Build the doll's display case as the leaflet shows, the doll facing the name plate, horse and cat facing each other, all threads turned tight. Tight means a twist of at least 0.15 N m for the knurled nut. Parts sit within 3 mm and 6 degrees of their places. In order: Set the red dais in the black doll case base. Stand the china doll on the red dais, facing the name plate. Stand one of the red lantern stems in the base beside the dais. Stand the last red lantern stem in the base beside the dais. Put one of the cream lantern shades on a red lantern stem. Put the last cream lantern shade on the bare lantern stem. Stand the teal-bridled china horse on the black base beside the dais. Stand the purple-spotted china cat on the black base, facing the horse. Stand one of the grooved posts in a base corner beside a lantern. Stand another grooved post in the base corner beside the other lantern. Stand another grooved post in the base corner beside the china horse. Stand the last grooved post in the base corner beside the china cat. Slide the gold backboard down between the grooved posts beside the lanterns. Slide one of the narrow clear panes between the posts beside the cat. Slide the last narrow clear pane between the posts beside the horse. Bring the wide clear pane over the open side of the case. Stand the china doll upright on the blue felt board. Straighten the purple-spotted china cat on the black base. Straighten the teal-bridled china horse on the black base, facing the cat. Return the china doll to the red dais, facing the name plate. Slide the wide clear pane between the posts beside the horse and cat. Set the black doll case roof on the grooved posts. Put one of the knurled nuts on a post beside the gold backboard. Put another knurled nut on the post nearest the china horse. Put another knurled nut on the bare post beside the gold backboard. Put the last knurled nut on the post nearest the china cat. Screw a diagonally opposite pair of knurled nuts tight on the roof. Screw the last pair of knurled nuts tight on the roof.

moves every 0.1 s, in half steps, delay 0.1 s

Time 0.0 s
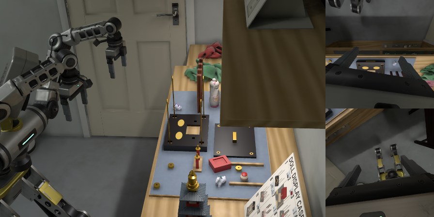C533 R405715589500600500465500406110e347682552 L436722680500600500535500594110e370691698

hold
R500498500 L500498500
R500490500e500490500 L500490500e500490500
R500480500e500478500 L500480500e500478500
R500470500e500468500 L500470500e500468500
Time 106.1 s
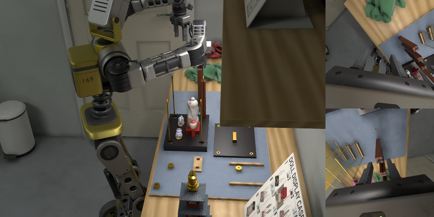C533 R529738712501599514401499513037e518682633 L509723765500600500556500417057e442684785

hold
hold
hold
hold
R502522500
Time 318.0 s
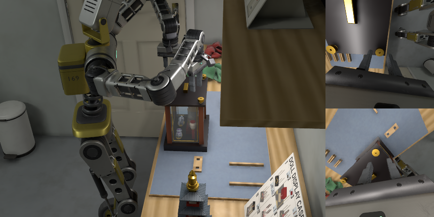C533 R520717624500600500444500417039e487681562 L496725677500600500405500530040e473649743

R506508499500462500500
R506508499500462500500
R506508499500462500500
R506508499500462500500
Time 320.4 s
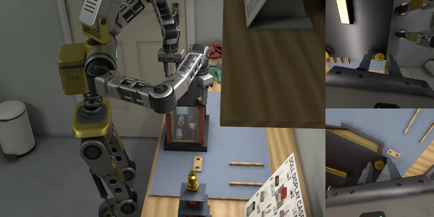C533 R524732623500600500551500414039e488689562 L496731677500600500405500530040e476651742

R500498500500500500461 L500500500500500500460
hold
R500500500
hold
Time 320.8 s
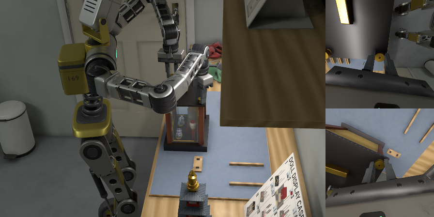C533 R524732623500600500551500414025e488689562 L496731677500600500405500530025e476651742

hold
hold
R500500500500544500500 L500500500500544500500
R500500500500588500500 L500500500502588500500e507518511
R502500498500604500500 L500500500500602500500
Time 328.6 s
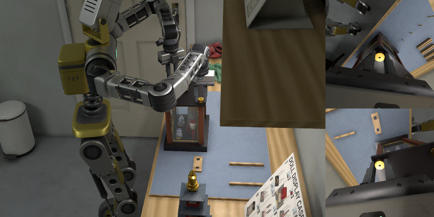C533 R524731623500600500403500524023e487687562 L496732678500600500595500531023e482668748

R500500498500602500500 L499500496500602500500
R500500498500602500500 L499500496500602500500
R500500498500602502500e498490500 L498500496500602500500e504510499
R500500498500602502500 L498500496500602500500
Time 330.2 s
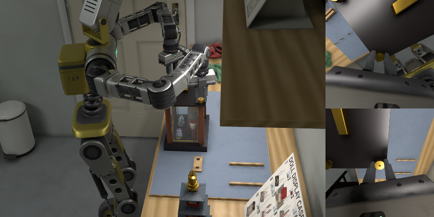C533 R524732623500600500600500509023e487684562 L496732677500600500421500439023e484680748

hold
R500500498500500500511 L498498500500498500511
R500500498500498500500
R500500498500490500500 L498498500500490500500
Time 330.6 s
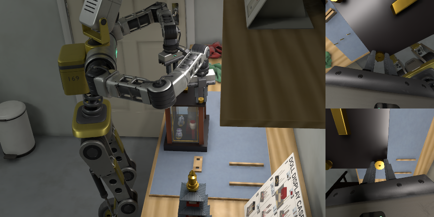C533 R524732623500600500600500509028e487684562 L496732677500600500421500439034e484680748

R500500500500454500500 L500500500500454500500e498488500
R500500502500416500500 L500502500500418500500
R498500502500400500500 L500500500500402500500
R500500500500398500500 L500500500500398500500e498488498
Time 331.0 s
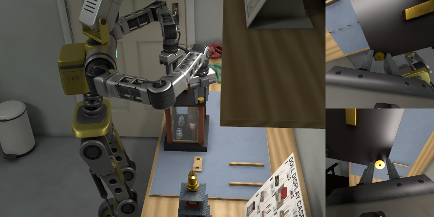C533 R524732623500600500587500550034e487685562 L496731677500600500454500411034e484678749

R500500500500398500500 L500500500500398500500
R500500500500398500500 L500500500500398500500e496484501
R500500500500398500500 L500500500500398500500
R500500500500398500500 L500500500500398500500
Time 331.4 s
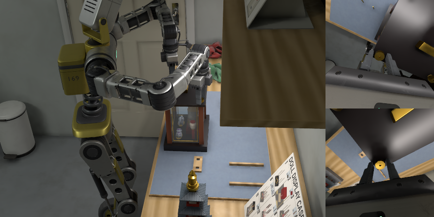C533 R524732623500600500526500596034e487686562 L496731677500600500530500404034e483674748

R500500500500398500500 L500500500500398500500e496484501
R500500500500398500500 L500500500500398500500
R500500500500398500500 L500500500500398500500
R500500500500398500500e500496498 L500500500500398500500e496482499
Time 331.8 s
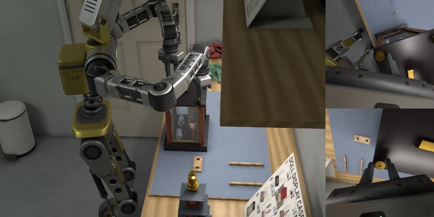C533 R524732623500600500459500591034e487687562 L496731677500600500583500445034e483672748

R500500500500398500500 L500500500500398500500
R500498500502398500500 L500500500498398500500e494480497
R500500500500398500500 L500500500498398500500
R500500500500398500500 L500498500500398500500
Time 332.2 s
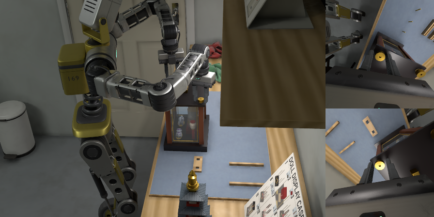C533 R524731623500600500407500536034e487687562 L496732677500600500598500519034e482668748

R500500500500398500500 L500500500500400500500e495482495
R500500500500398500500 L500500500500400500500
R500500500500398500500 L500500500500398500500
R500500500500398500500 L500500500498398500500e493478495
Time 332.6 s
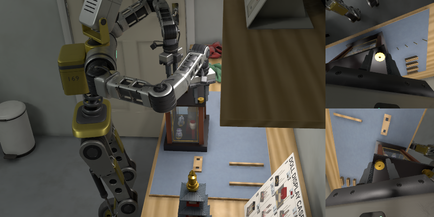C533 R524731623500600500408500460034e488688562 L496731677501600500557499582034e481664747

R500500500500398500500 L500500500498398500500
R500500500500398500500 L500500500500398500500
R500500500500398500500 L500500500500398502500e491476489
R500500500500398500500e498496496 L500500500500398500500
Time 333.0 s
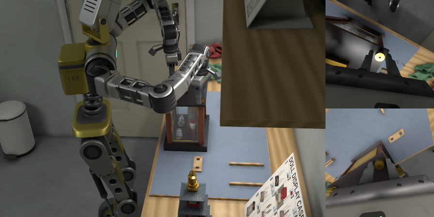C533 R524731623500600500472500404034e488689562 L496732677500600500473500596034e479658745

R500500500500398500500 L500498500500398500500
R500500500500404500466 L500500500498406500466
R500502500500442500500 L500500500500442500500
R502500498500490500500 L500500500500490500500
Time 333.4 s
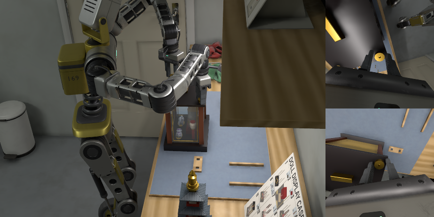C533 R524731623500600500537500407025e488689562 L496731677500600500419500559030e477655744

R500500500500542500500 L500500500500542500500
R502500500500584500500 L500500500500582500500e505518507
R502500500500600500500 L500500500500600500500
R502500498500602500500 L500500500500602500500
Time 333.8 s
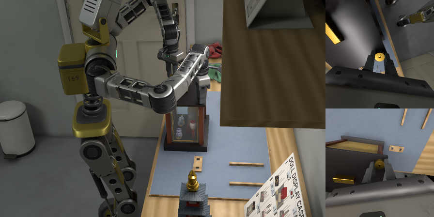C533 R524731623500600500514500401024e488689562 L496732677500600500436500577025e478656744

R502500498500604500500e498490498 L500500498500602500500e509520507
R502500498500604500500 L500500498500602500500
R502500498500604500500 L500500498500602500500
R502500498500604500500 L500500498500602500500e507520505
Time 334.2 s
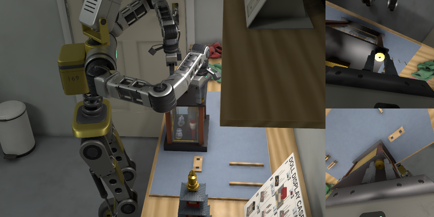C533 R524732623500600500433500426024e488688562 L496732678500600500518500598025e480663747

R500500498500602500500 L500500498500602500500
R499500496500602500500 L500498498500602500500
R499500496500604500500 L500498498500602500500e504516503
R499500496500604500500 L500498498500602500500
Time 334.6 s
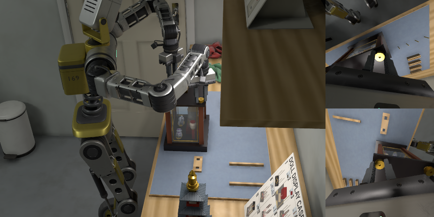C533 R524732624500600501400500495024e487688562 L496732678500600500582500557025e481667748

R499500496498604500500 L500498498500602500500
R499500496498604502500e500490500 L500498498500602500500e504514501
R498500496500604502500 L500498498500602500500
R498500496500604500500 L500498498500602498500
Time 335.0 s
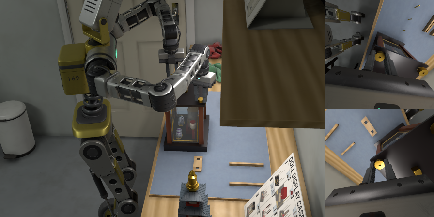C533 R524732623500600500419500559024e488687562 L496732678500600500600500493025e482670748

R498500496500602500500 L498498498500602500500e502512504
R498500498498602502500 L498498498500602500500
R498500498498604502500 L498498498500602500500
R498498498500604500500 L498498498500602500500e504512498
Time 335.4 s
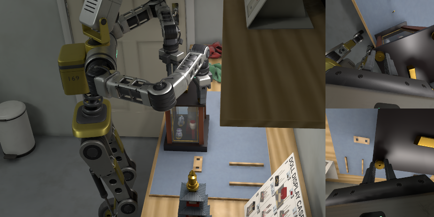C533 R524732623500600500484500599024e487686562 L496732678500600500566500425025e483673748

R498498498500602500500 L498498498500602500500
R498498498500602500500 L498498498500604500500
R498498498500602500500e498490500 L498498498500604500500e502510502
R498498498500602500500 L498498498500602500500
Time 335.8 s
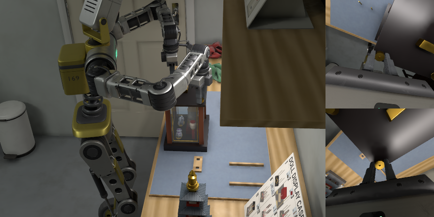C533 R524732623500600500559500581024e487686562 L496732677500600500493500400025e484677749

R498498498500602500500 L498498498500602500500
R498498500500594500500 L498498498500594500500e502508500
R498498500500558500500 L498498500500558500500
R500498500500520500500 L498498500500520500500
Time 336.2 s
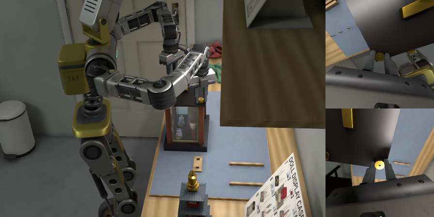C533 R524732623500600500599500513024e487684562 L496732677500600500423500436025e484679749

R500498500500504500500
L498498500500500500500
R500498500500500500510 L498498500500500500510
R500498500500498500500 L498498500500498500500
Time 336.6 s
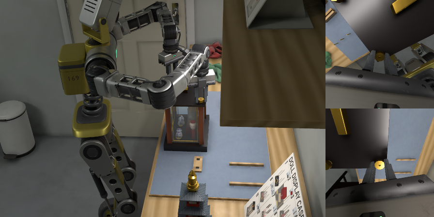C533 R524732623500600500600500509024e487684562 L496732677500600500421500439025e484679749

R500498500500490500500 L500500500500490500500
R500500500500456500500 L500502500500454500500
R500502500500418500500 L500500500500418500500
R498500500500400500500 L500500500500402500500e498484496
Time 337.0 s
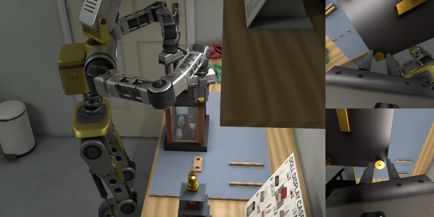C533 R524731623500600500597500524034e487684562 L496732677500600500431500427035e484679749

R498500500500398500500 L500500500500398500500
R500500498500398500500 L500500500500398500500
R500500498500398500500 L500500500500398500500e496486502
R500500500500398500500e500500500 L500498500500398500500
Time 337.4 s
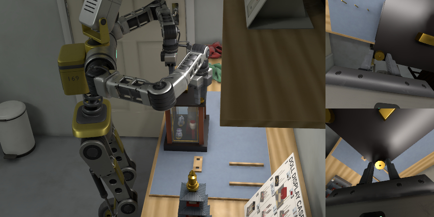C533 R524731623500600500553500585034e487686561 L496732677500600500500500400035e484676748

R500500500500398500500 L500500500500398500500
R500500500500398500500 L500500500500398500500
R500502500500398500500 L500500500500398500500e496484499
R500500502500398500500 L500500500498398500500
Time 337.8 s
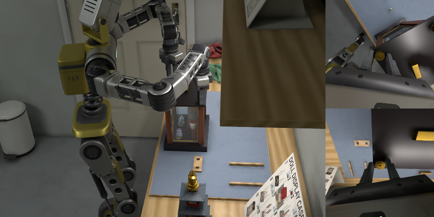C533 R524731623500600500478500598034e487686562 L496731677500600500571500429035e483673748

R500500500500398498500e500500500 L500500500498398500500
R500500500500398498500 L500500500500398500500
R500500500500398500500 L500498500500398500500e495478495
R500500500500398500500 L500500500500398502500
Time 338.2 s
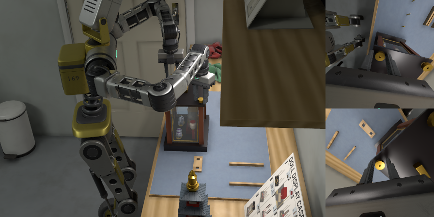C533 R524731623500600500416500554034e487687562 L496731677501600500600499499035e482670748

R500500500500398500500 L500500500500398500500
R500500500500398500500 L500500500500398500500e494480497
R500500500500398500500 L500500500498400500500
R500500500500398500500e500498500 L500500500500398500500
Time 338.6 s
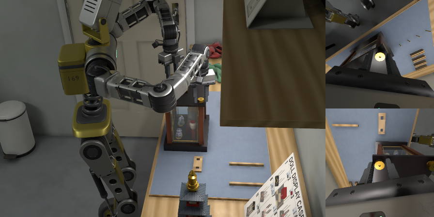C533 R524732623500600500405500470034e488688562 L496731677500600500564500576035e481665747

R500500500500398500500 L500500500500398500500
R500500500500398500500 L500500500500398500500e493476493
R500500500500398500500 L500500500500398500500
R500500500500398500500 L500500500500398500500
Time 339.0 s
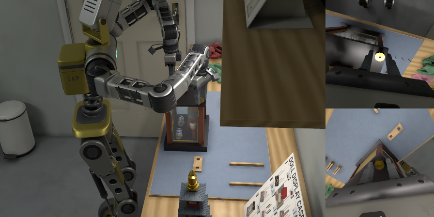C533 R524732623500600500445500416034e488688562 L496732677500600500502500600035e480661746

R500500500500398500500 L500500500498398500500e489476493
R500500500500398500500 L500498500498398500500
R500500500500404500466 L500498500500406500465
R500500500500442500500 L500500498500444500500
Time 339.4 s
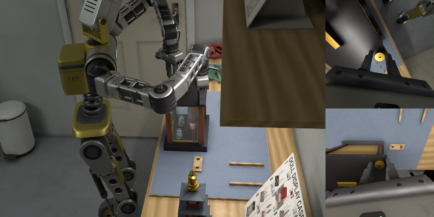C533 R524732623500600500520500402034e488689562 L496731677500600500431500572035e478656744

R500500500500490500500 L500500500500490500500
R500500500500542500500 L500500500500542500500
R500500500500582500500e498490498 L500500500500582500500e507516507
R502500498500600500500 L500500500500600500500
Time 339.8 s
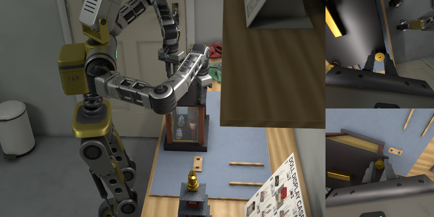C533 R524732623500600500531501405025e488689562 L496731677500600500423500564024e478656744

R502500498500602500500 L500500500500602500500
R502500498500602500500 L500500500500602500500e507522507
R502500498498602500500 L500500500500602500500
R500500498498604500500 L500500498500602500500
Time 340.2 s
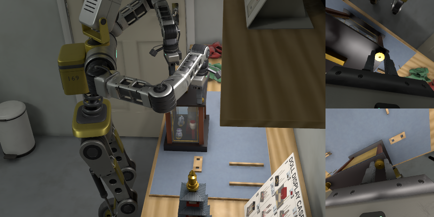C533 R524732623500600501457501410025e488688562 L496731677500600500490500599024e479661746

R500500498500604500500 L500500498500602500500e506518503
R500500498500602500500 L500500498500602500500
R500500498500602500500 L500500498500602500500
R500500498500602500500e498492498 L500500498500602500500e506516501
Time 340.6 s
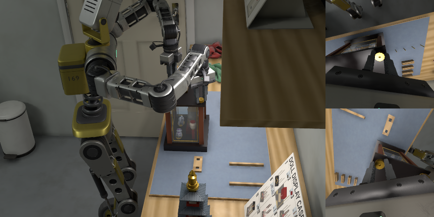C533 R524732623500600500406500467025e488688562 L496731678500600500562500578024e481665747

R499498496500602500500 L500500498500602500500
R499498496500602500500 L500500498500602500500
R499498496500602502500 L500500498500602500500e504516501
R498498496500602502500 L499500496500602500500
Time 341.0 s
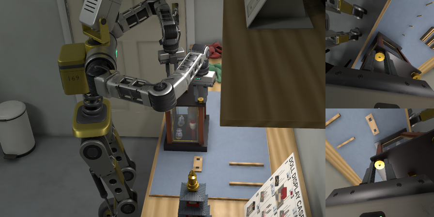C533 R524732623500600500410500543025e487687562 L496731678500600500599500512024e482670748

R498498496500604500500 L499500496500602500500
R498498498500602500500 L498500496500602500500e504512499
R498498498500602500500 L498500496500602500500
R498498498500602502500e500488502 L498500498500602500500
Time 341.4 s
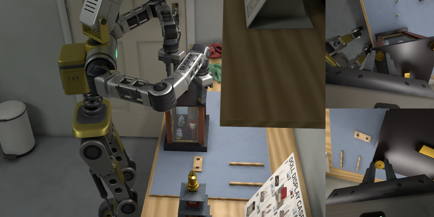C533 R524732623500600500475500597025e487687562 L496731678500600501573500431024e483673748

R498498498500602502500 L498500498498602500500
R498498498500602500500 L498500498500602500500e502512502
R498498498500602500500 L498500498500604500500
R498498498500602500500 L498500498500604500500
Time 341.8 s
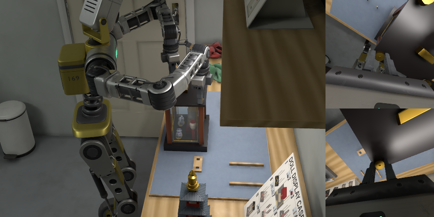C533 R524732623500600500551500586025e487685562 L496731677500600500503500400024e484677748

R498498498500602500500 L498500498500602500500e502510500
R498498500500602500500 L498500498500602500500
R498498500500596500500 L498500500500594500500
R498498500500560500500 L498500500500558500500
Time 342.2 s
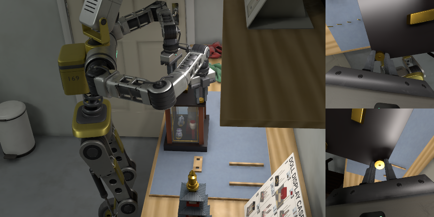C533 R524732623500600500594500535025e487685562 L496731677500600500439500421024e484679749

L498500500500520500500
hold
R500498500500500500500
R500498500500500500510 L498500500500500500510
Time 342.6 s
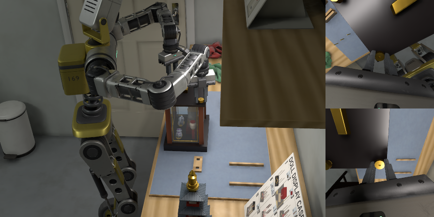C533 R524732623500600500600500509025e487685562 L496731677500600500421500439024e484680749

R500498500500498500509
R498498500500490500500 L498500500500490500500
R498500500500456500500 L498500500500454500500e498486498
R500500500500418500500 L498500500500418500500
